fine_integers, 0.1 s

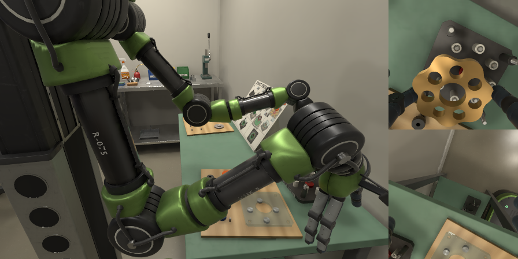R 515 -281 171, 17 -3 -99, -91 -38 -15, 126, tips 0 -75 146, 12 74 147, -12 74 147. L 679 21 113, 9 -2 -100, 28 -96 5, 93, tips 0 50 145, 12 -77 146, -12 -44 147. Base. Camera 191 -540 515, 13 90 -41, 99 -16 -3
51510,-28131,17094,-25357,17098,-2405,12610,0,-7489,14557,1152,7370,14671,-1151,7369,14672,67859,2092,11252,30714,4416,1359,9283,0,4978,14478,1152,-7656,14591,-1152,-4375,14704,0,0,0

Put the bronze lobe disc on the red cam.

51478,-28171,17098,-25361,17095,-2412,12610,0,-7483,14560,1152,7360,14675,-1151,7360,14675,68762,-1358,8541,31245,3518,113,7824,0,3795,14444,1152,-7606,14576,-1151,-2295,14466,-1,2,-1
